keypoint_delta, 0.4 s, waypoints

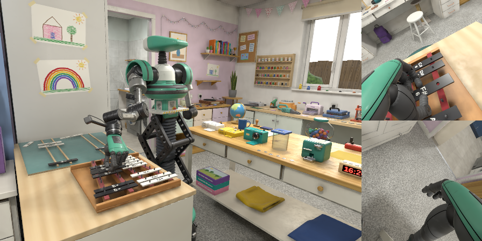R -193 378 2002, 27 96 -5, -74 24 63, 96, tips 15 -12 123, 21 106 124, 4 106 125, -13 107 122, -28 104 102. L -262 369 807, -20 97 -13, -60 -1 80, 8, tips 18 -30 107, 18 -61 109, 7 -45 63, -10 -43 56, -22 -42 51. Base. Camera 442, 1 20 98, 100 -3 0

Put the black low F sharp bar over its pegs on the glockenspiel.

R500500500t500500500 L501501499505500492496499505t500490494i502512494m500500500r500500500l500500500 B500500500
